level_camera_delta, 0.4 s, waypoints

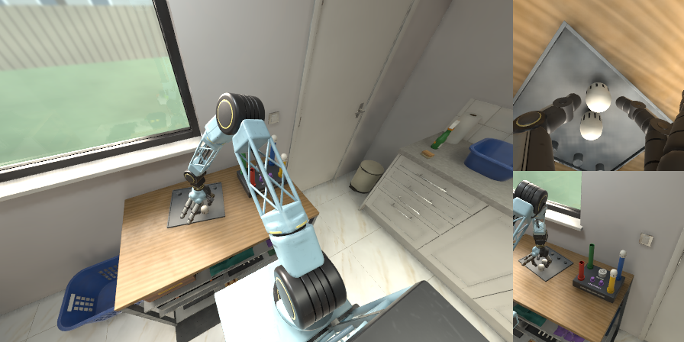R -318 877 597, -5 100 -4, -62 -6 -78, 56, tips 0 -40 176, 30 124 157, 0 39 178, -30 125 157. Base. Camera 939, 0 69 72, 100 0 0

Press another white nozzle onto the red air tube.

R500515500500500500499t500500500i500499501m500500500r500500500 B500500500
